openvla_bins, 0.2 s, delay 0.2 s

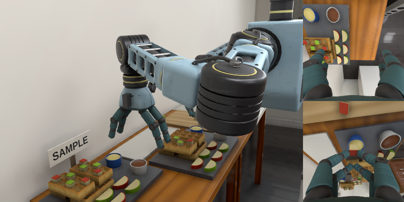R 181 56 1150, -19 98 -2, 79 14 -60, 14, tips 19 -15 130, 19 15 131, -19 8 128, -19 -8 128. L -32 91 705, 4 96 28, 86 10 -49, 112, tips 19 73 127, 19 -72 127, -19 -72 127, -19 73 128. Base. Camera 1331, -4 -96 -28

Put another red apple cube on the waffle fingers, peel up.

122 136 93 128 122 126 0 128 128 128 128 128 128 128 128 128 128 128 128 128 128 128 128 128 128 255 128 128 128 128 128 128 128 128 128 128 128 128 128 128 128
